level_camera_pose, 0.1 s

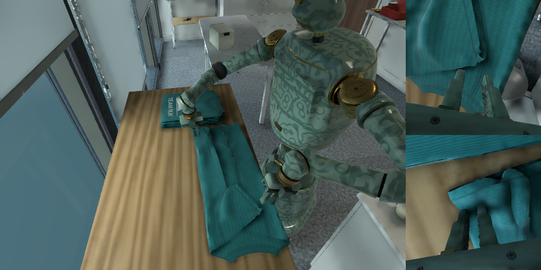R -72 800 886, 14 99 2, 98 -14 12, 14. L 199 722 436, -33 94 -5, 94 33 11, 26. Base. Camera 1617, -3 68 74, 100 4 0
R482700471514599502598486512014 L550681359467594495594533511026 B500500500

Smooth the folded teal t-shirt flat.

R483700472513599501598487512022
